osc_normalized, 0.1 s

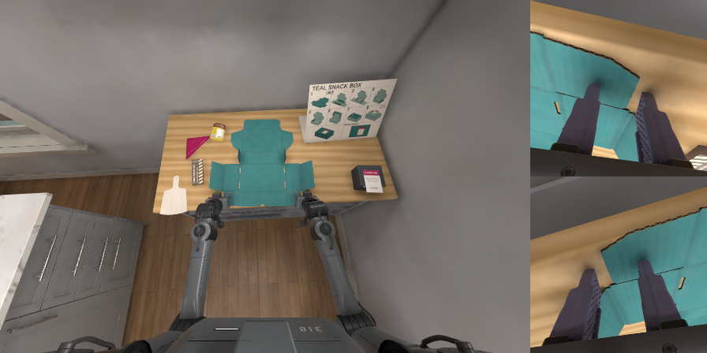R 443 -178 20, 50 9 -86, -1 100 10, 36. L 437 201 20, 50 -8 -86, -2 99 -10, 35. Base. Head 0 69. Camera 216 -1 876, 36 0 -93, 0 -100 0

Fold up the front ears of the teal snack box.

[0.001, 0.013, 0.038, 0.000, 0.000, 0.000, 0.25, -0.002, -0.043, 0.002, 0.000, 0.000, 0.000, 0.25, 0.000, 0.000, 0.000, 0.000, 0.000]
